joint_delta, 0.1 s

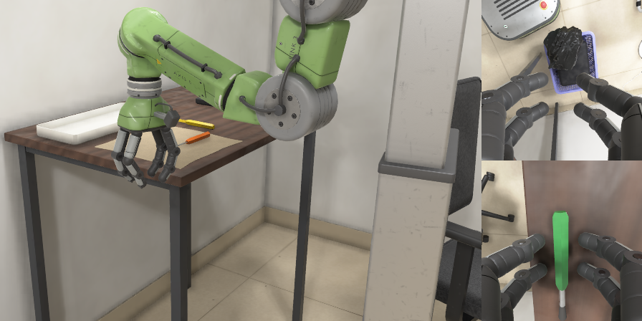R joints 66 31 18 32 29 -96 -30, 299 -688 15, 0 -1 -100, 99 -11 0, 34, tips 18 -25 147, 18 25 147, -18 25 147, -18 -25 147. L joints -12 -20 18 112 124 143 19, 349 139 72, 0 0 -100, 45 89 0, 28, tips 18 22 147, 18 -22 147, -18 -22 147, -18 22 147. Torso joints 842. Base. Camera -157 996 441, 33 -89 -32, -93 -36 3

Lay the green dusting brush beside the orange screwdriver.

R500501498499499502499498t500502500i500498500m500497500r500503500 L499500500500499500500501t500501500i500500500m500500500r500500500 B500500500
